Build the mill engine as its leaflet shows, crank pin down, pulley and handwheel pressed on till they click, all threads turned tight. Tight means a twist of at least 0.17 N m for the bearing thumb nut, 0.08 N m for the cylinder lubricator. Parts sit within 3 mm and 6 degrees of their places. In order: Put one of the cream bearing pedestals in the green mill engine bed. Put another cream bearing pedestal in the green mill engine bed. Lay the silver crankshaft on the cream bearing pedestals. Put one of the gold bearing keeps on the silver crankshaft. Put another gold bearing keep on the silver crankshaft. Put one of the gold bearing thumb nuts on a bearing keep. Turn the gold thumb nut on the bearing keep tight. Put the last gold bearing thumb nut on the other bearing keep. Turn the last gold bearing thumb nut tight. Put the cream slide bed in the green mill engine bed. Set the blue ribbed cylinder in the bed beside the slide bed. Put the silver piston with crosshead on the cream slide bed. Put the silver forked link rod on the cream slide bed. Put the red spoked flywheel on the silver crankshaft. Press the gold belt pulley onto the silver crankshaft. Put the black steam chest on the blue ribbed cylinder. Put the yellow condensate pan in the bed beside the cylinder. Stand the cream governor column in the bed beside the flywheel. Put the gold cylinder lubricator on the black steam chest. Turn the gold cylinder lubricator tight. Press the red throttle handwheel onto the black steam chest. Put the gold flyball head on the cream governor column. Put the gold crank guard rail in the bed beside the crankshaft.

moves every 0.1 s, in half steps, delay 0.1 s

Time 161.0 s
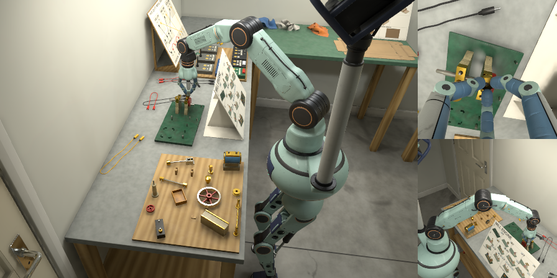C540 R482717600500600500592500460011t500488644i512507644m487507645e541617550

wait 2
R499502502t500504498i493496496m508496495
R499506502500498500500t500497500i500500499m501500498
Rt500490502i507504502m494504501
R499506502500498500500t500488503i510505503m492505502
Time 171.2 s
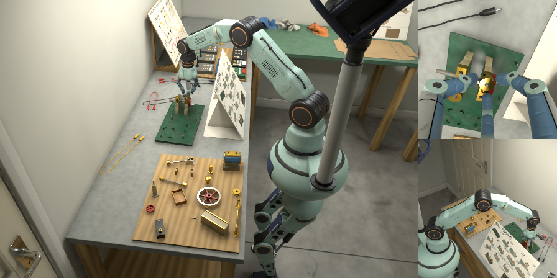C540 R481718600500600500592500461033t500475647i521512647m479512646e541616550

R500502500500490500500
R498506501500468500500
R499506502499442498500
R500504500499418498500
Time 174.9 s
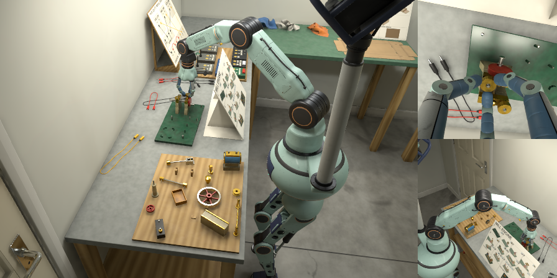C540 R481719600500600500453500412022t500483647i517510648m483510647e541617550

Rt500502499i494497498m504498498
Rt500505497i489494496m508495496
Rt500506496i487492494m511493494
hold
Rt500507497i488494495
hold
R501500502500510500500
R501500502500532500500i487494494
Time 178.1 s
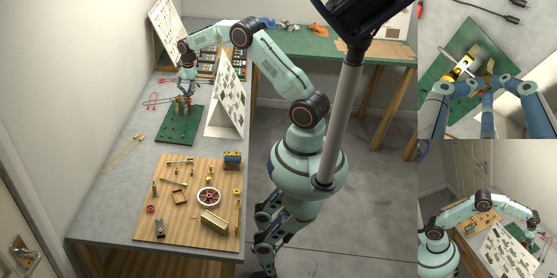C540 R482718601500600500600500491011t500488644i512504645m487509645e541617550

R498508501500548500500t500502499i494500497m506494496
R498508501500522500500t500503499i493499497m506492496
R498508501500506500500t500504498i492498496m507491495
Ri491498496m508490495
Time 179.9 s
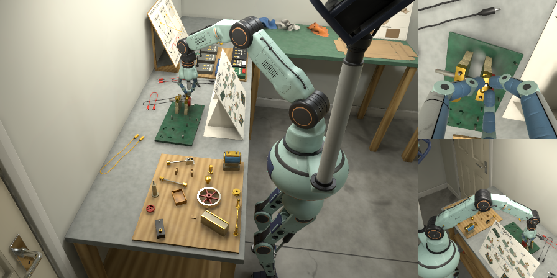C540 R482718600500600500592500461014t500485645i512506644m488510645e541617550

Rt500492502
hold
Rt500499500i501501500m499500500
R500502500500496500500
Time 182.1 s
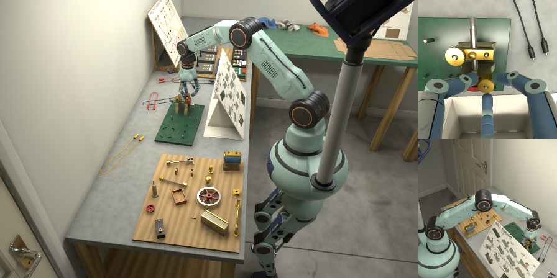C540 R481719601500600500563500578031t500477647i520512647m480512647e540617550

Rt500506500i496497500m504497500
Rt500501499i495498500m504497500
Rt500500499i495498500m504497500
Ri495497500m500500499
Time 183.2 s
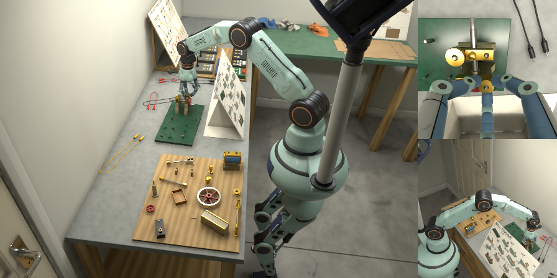C540 R481720601500600500564500577018t500482646i513507646m485509646e540618550

R500500500500532500500i484493491m516490491
R500498500500532500500
R500498500500532500500i483495491m514488491
R500498500500534500500t500513494i481495490m515487491
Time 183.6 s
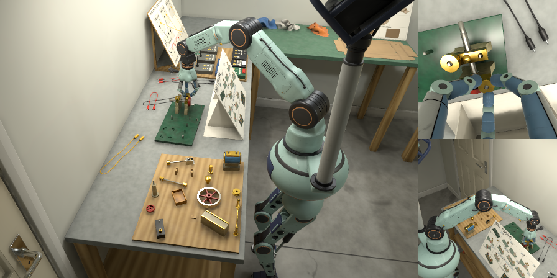C540 R481720601500600500579500562018t500482646i515505646m486510646e540618550

R500498500500534500500t500515493i479494489m517485489
R500500500500532500500t500517492i477493487m519483487
R500500500500532500500t500517491i475493485m520482485
R500498500500532500500i475494486
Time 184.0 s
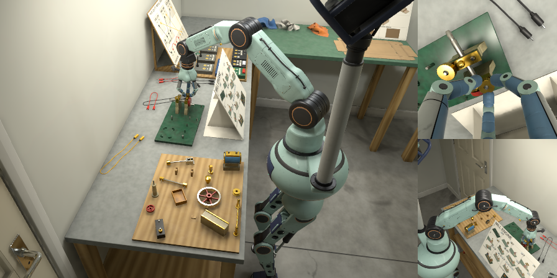C540 R481720601500600500592499540018t500483646i514505646m486510646e540618550

R500498500500534500500
R500498500500532500500
R500498500501524502500i475495486m519481486
R500498500501516502500
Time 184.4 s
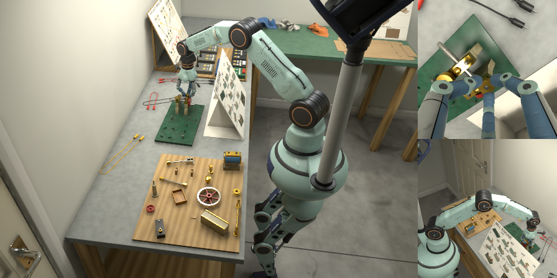C540 R481720601501600500599499517017t500483646i514505646m486511646e540618550

R500498500500512500500i474496486m518479486
R500498500500512500500
R500498500500512500500
R500500500500512500500
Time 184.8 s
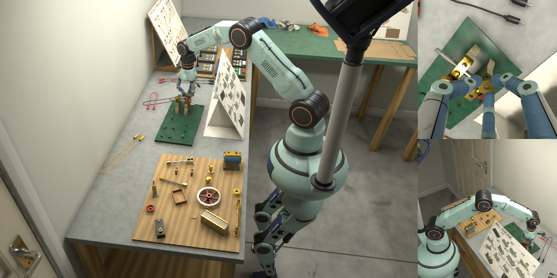C540 R481720601500600500600500506018t500483646i514506646m486511646e540617550

R500500500500512500500i474496485m518478485
R500498500500512500500
R500498500500512500500
R499500498500512500500
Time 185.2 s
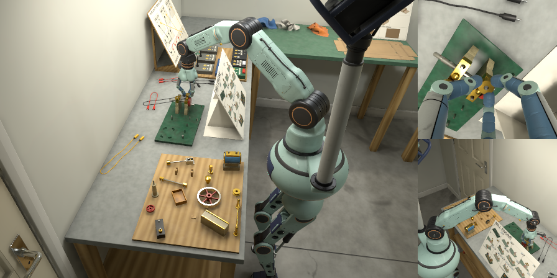C540 R482720601500600500600500497017t500483646i510510645m486511646e540618550

R498500501500512500500i482489488m517477484
R498498501500510500500
R498498501500506500500i484487489m517477485
hold
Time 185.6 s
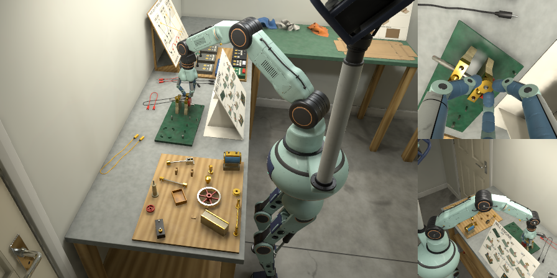C540 R482720601500600500600500491017t500482646i508512645m487510646e540618550

hold
R500500500500500500500
Ri485487489
R498500501
hold
Rt500512495i491492494m510486492
Rt500502499i498499499m502498499
Rt500498500i501501500m499501500
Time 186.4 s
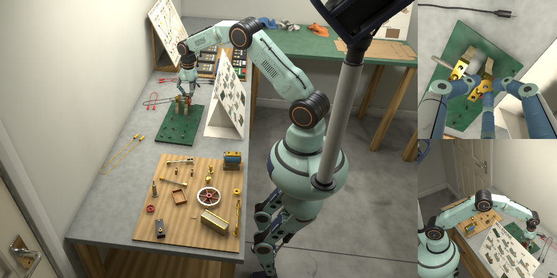C540 R482720600501600500600499490017t500481646i509511645m487509646e541617550

Rt500496500i503502500m497501500
Rt500495500i507503500m494501500
Ri509501501m493501500
Rt500499500m493501500
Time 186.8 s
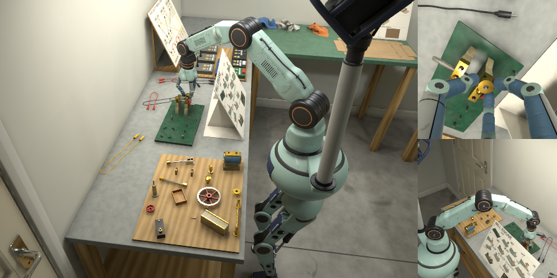C540 R482720601501600500599499490025t500477647i513513645m484512646e540618550

Ri505499501m494501500
R500500500500494500500
R498500501500476500500m497501501
R498500501500454500500
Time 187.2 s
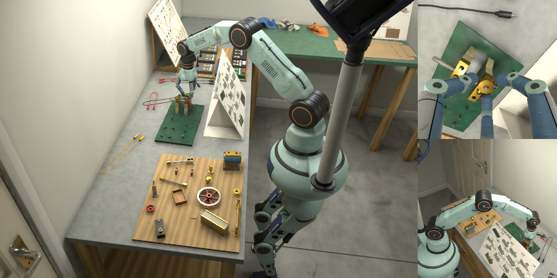C540 R482719601501600500600499492034t500476647i520513646m477512646e540618550

R500500500500434500500m500500501
R500500500500422500500
R500500500500416500500m501501501
R500500500500422500500
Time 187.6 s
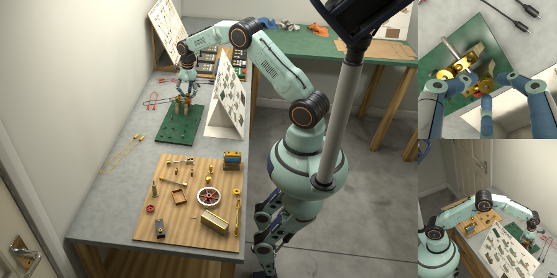C540 R481719601501600500593500537034t500476647i521512646m477512647e540618550

R500500500501436502500m502500500
R500500500500456500500
R500500500500480500500
hold
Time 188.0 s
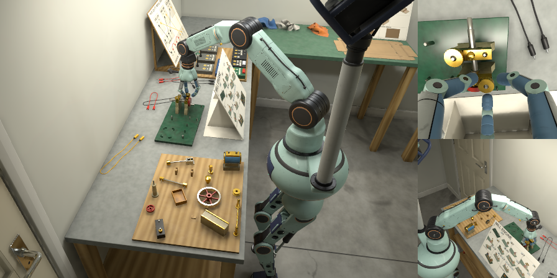C540 R481719601500600500565500576034t500476647i521512646m478513647e540618550

R500500500500500500500
hold
Rt500505500i496498500m505497499
hold
Rt500505500i496497500m505497500
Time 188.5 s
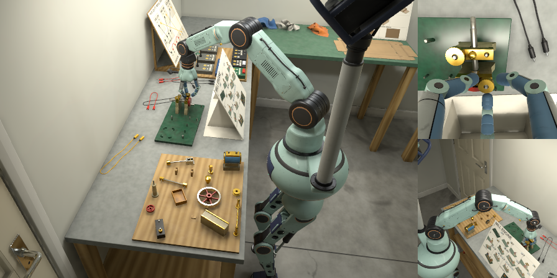C540 R481720601500600500563500578029t500478647i519512646m481511647e540618550

Rt500505500i496497500m504498500
Rt500500499i496497500m504498500
Rt500499500i496498500m501500500
Rt500505498i497498498m504497498
Rt500513495i489494493m512493493
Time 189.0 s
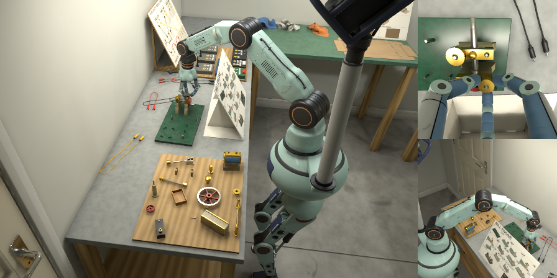C540 R481719601500600500563500578022t500480647i515509647m484509647e540618550

Rt500516493i485491491m517490490
hold
R501498502500504500500
R501498502500518500500i485491492m516489491
R500498500500528500500t500515493i484491491m517489490
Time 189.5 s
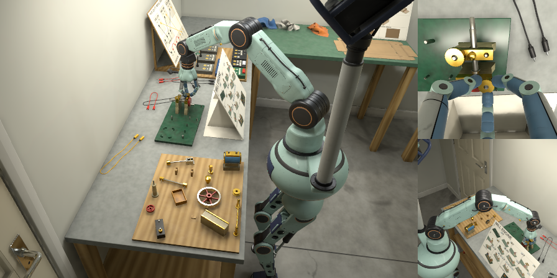C540 R481720601500600500566500576018t500482646i514508646m485509646e540618550

R500498500500532500500t500517492i482490489m519487488
R500500500500534500500t500518491i480489488m519485487
R501498502500532500500t500519490i479489486m519484486
R499498502500532500500i478490487m517483487
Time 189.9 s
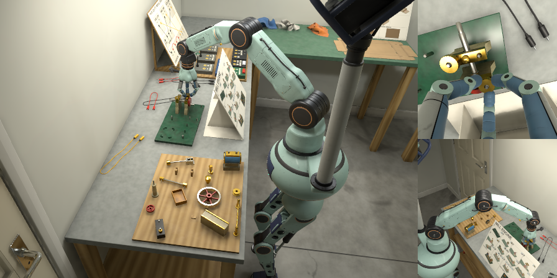C540 R482720600500600500582500558018t500482646i515506646m488511646e540618550

R499498502500534500500i477492487m516482487
R499498502500532500500m516480487
R499498502502522499500
R499498502502514501500i477494487m514478487
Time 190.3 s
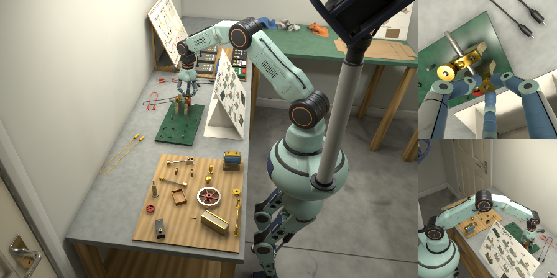C540 R481720600501600500593500537018t500482646i515505646m489512646e540618550

R501498502501512502500
R501498502500512500500m514476486
R499498502500512500500
R500500500500500500500i476495487m513476486
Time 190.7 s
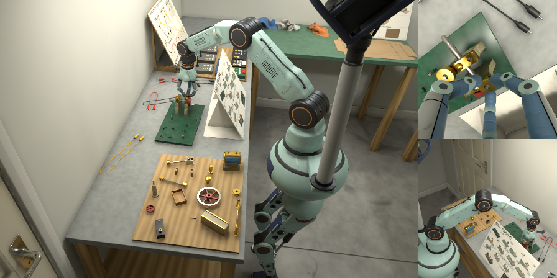C540 R481720600500600500595500530018t500482646i515505645m489512646e541617550

hold
Ri476496487m512475486
hold
hold
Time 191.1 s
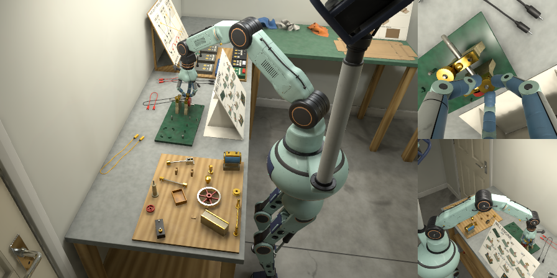C540 R482720600500600500595500532017t500482646i514508645m488511646e541617550

Rt501518491i480492489m513477487
R500498500t500509496i490497495m508490494
R500496500t500499500i501500500m499500500
R500494500t500498500i502501500m498501500
R500492500t500496500i503502500m496501500
R500490500t500495500i505503500m493501500
R500486500m493500500
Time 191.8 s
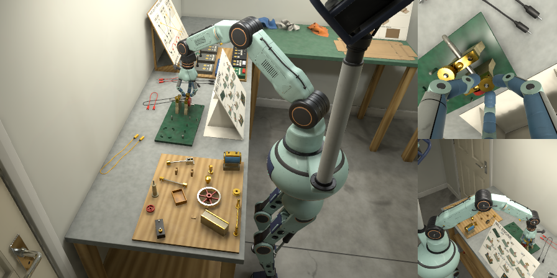C540 R482719600500600500595500531023t500479647i516509646m486513646e541617550

R500480500t500499500i503502501
R500476500
R500478500
R500482500i501501500m499499501
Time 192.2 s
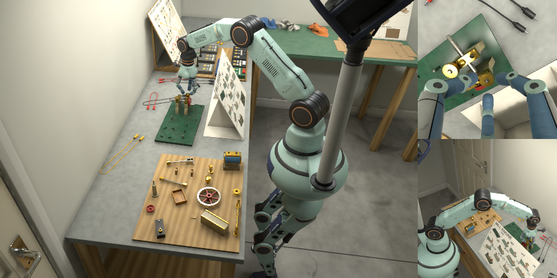C540 R482715600500600500595500531032t500475647i520512647m480513646e542615549

hold
hold
R500500500
hold
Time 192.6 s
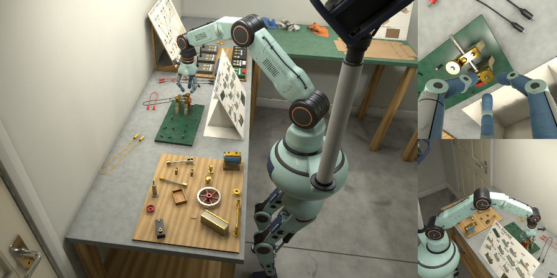C540 R482712600500600500595500531033t500476647i521512647m479512647e542614549

Rt500490500i507504500m494504500
Rt500486502
Rt500483502i507504500m494504499
Rt500483501m496502500
Rt500485500
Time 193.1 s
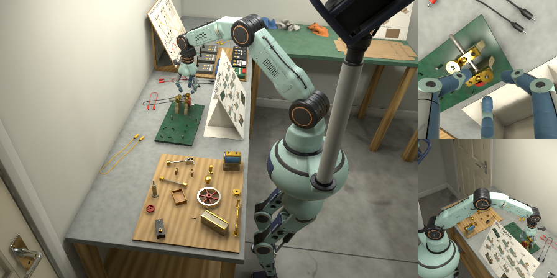C540 R482712600500600500595500531052t500462649i528516647m473516647e542614549

Rt500486499
Rt500487498
hold
hold
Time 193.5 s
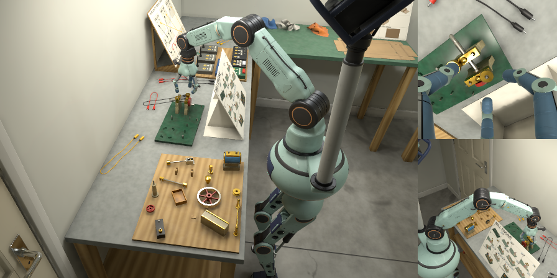C540 R482712600500600500595500531069t500441647i530517647m471517647e542614549

hold
R492494484500496500500
R482488463500492500500
R481486443500488500500
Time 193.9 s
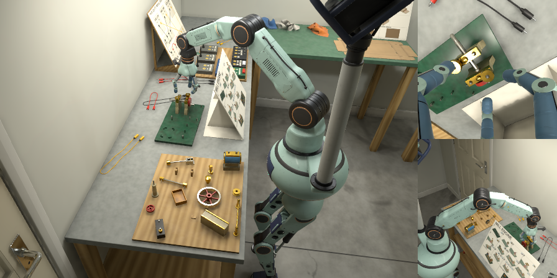C540 R481712599500600500595500532070t500438647i530517647m471517647e542614548

R483488426500484500500
R487492404500478500500
R491494389500470500500
R495496377500464500500
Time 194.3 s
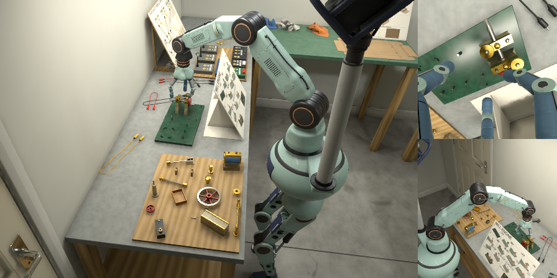C540 R477709583500600500590500544070t500438647i530517647m471517647e542608539

R500500376498462501500
R506504374498460499500
R508506374499458498500
R510506373500454500500
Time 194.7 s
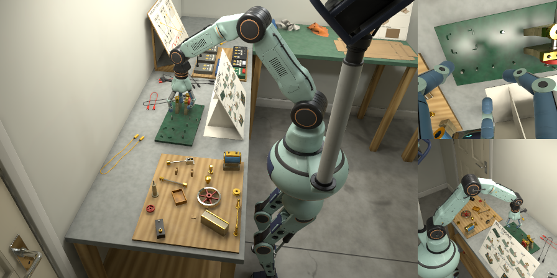C540 R477709556500600500574500567070t500438647i530517647m471517647e545600526

R512508375498452501500
R515508378498452499500
R517510378498450499500
R519512377498448501500
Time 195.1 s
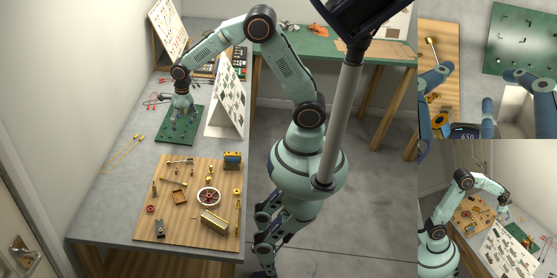C540 R480711528500600501545499589070t500438647i530517647m471517647e548595513

R521512375498448501500
R521512377498450499500
R524512378499448498500
R524514380498450501500
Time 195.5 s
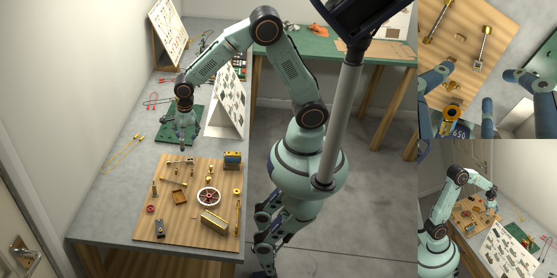C540 R486714498500600501502499600070t500438647i530517647m471517647e550592500

R528514379498450501500
R528516379498450501500
R530516380498454499500
R532516380498456499500
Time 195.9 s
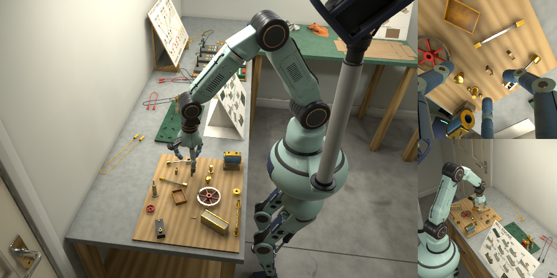C540 R491717475499600501469499595070t500438647i530517647m471517647e551592492

R534518379498456501500
R537520381498458501500
R540520386498462499500
R544518391498466499500
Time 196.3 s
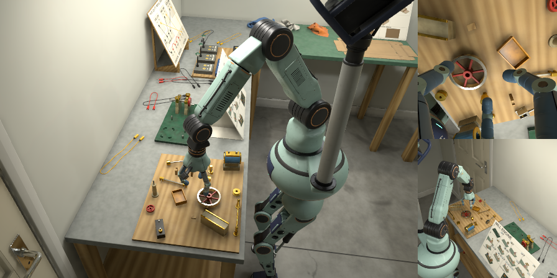C540 R499720448499600501439499579070t500438647i530517647m471517647e551595479

R547518397498470501500
R546518415500478500500
R543516435499484498500
R535512453498488499500
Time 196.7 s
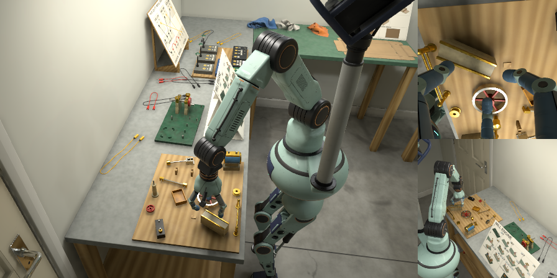C540 R511725425500600501422499563070t500438647i530517647m471517647e554599465

R527510470498492501500
R515506486
R505502497
hold
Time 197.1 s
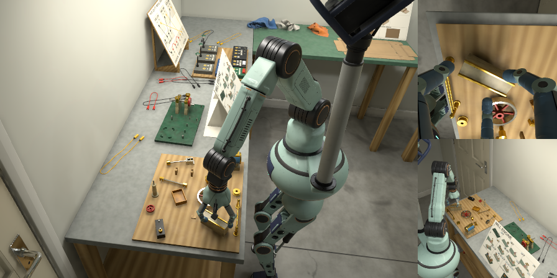C540 R515727419499600500419499558070t500438647i530517647m471517647e555599463

hold
R501512504499498498500
R502526506
R499534504
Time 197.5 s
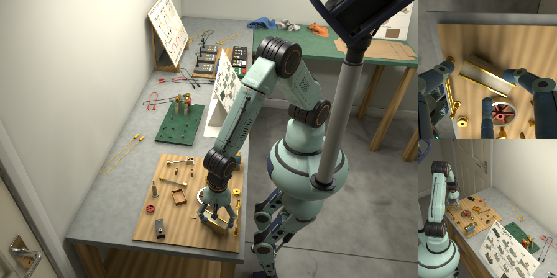C540 R516728420500600500419500558070t500438647i530517647m471517647e554600463

R499536502500498500500
R500532500
R500524500
R500512500
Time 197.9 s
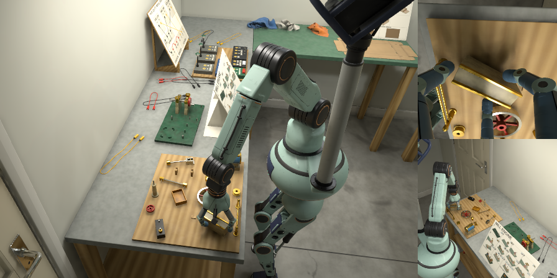C540 R516735420501600500418500557070t500438647i530517647m471517647e551604460

R500504500
hold
hold
Rt500509500i496497500m505497500
hold
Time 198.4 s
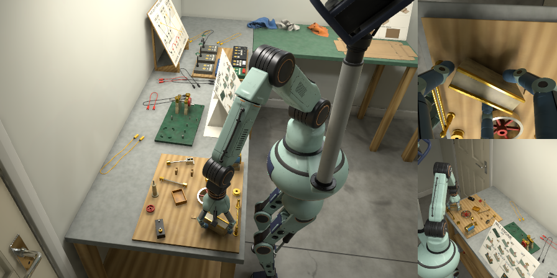C540 R516737420500600500418500557070t500439647i530517647m471516647e551604460

Rt500508500i496498500m505497500
Rt500500499i495498500m505497500
Rt500499500i495498500m505497500
Ri496497500m505497500
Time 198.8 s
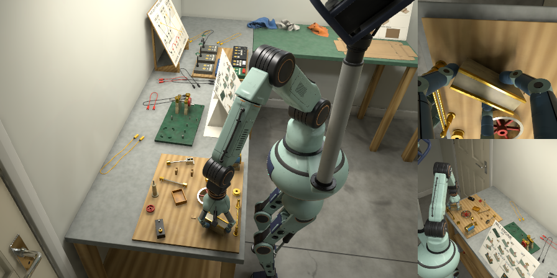C540 R516737420500600500418500557057t500445646i524514647m477513647e551604460

Rt500504500i496498498m504498498
Rt500511499i489494495m511494494
Rt500517498i482490491m518490490
Rt500518499i481490491m520490490
Rt500514499i481491491
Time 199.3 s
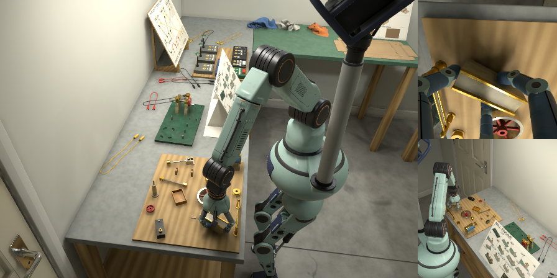C540 R516737420500600500418500557049t500451646i522511646m480509646e551604460

Ri480492491m520492491
Rm520493491
hold
Ri479493491
R501496502
R500482506m520494491
R496464516500496500500
